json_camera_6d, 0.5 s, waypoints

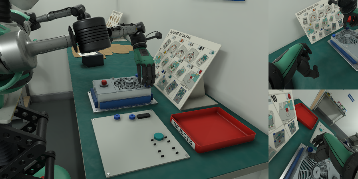R 55 -40 896, -1 91 42, 34 40 -85, 35, tips 15 27 124, 21 81 126, 4 74 127, -12 67 122, -28 69 110. L -175 -221 1110, 5 99 13, -98 7 -21, 31, tips 16 -15 107, 16 -78 107, 6 -43 74, -10 -40 66, -22 -39 59. Base. Camera 433, 2 -91 -42
{"right": {"position": [0.055, -0.040, 0.896], "rotation": [0.940, -0.133, 0.313, 0.340, 0.402, -0.850], "gripper": 0.035, "thumb": [0.015, 0.027, 0.124], "index": [0.021, 0.081, 0.126], "middle": [0.004, 0.074, 0.127], "ring": [-0.012, 0.067, 0.122], "little": [-0.028, 0.069, 0.110]}, "left": {"position": [-0.175, -0.221, 1.110], "rotation": [0.212, 0.113, -0.971, -0.976, 0.072, -0.205], "gripper": 0.031, "thumb": [0.016, -0.015, 0.107], "index": [0.016, -0.078, 0.107], "middle": [0.006, -0.043, 0.074], "ring": [-0.010, -0.040, 0.066], "little": [-0.022, -0.039, 0.059]}, "base": [0.000, 0.000, 0.000]}

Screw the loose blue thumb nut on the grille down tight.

{"right": {"position": [0.055, -0.047, 0.892], "rotation": [0.941, -0.132, 0.312, 0.339, 0.405, -0.849], "gripper": 0.025, "thumb": [0.015, 0.027, 0.125], "index": [0.021, 0.067, 0.126], "middle": [0.004, 0.066, 0.125], "ring": [-0.012, 0.067, 0.122], "little": [-0.028, 0.069, 0.110]}, "left": {"position": [-0.176, -0.221, 1.110], "rotation": [0.212, 0.113, -0.971, -0.976, 0.072, -0.205], "gripper": 0.030, "thumb": [0.015, -0.015, 0.107], "index": [0.016, -0.078, 0.107], "middle": [0.006, -0.043, 0.074], "ring": [-0.010, -0.040, 0.066], "little": [-0.021, -0.039, 0.060]}, "base": [0.000, 0.000, 0.000]}
